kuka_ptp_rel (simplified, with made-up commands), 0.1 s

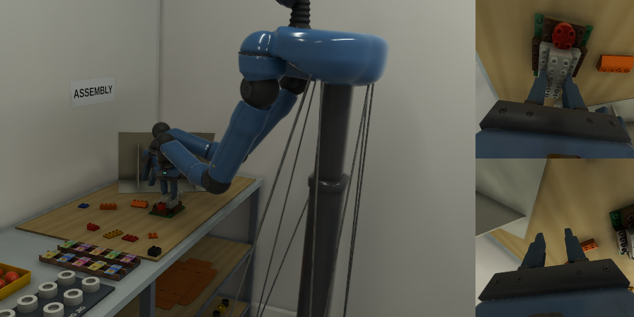R joints -8 28 78 0 -92 -63, 645 -139 88, 24 3 -97, -91 34 -22, 37. L joints -28 22 86 11 -102 -59, 502 -62 76, 0 -21 -98, 100 -1 0, 30. Torso joints 707. Base. Camera -324 1533 690, 32 -92 -25, -94 -34 6

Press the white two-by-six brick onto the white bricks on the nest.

R: PTP_REL {A1 0.00, A2 0.05, A3 -0.08, A4 0.00, A5 0.01, A6 0.00}
L: PTP_REL {A1 0.01, A2 0.04, A3 -0.06, A4 0.01, A5 0.00, A6 -0.01}
L: GRIP(0.0)
